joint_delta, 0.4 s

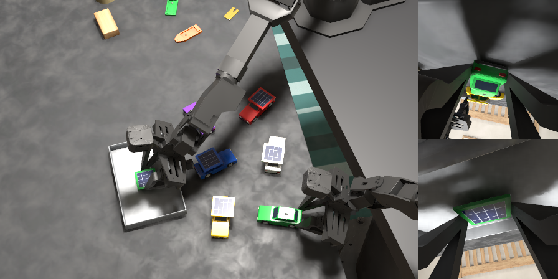R joints 39 51 60 -38 45 64, 616 -130 20, 64 -4 -77, 6 100 0, 44. L joints 66 24 113 -78 27 107, 339 59 23, 62 -31 -72, 45 89 0, 34. Camera 614 573 1209, -11 -53 -84, -96 28 -6

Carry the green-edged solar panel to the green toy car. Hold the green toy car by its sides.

R500479500526509449490 L498498505489484490490
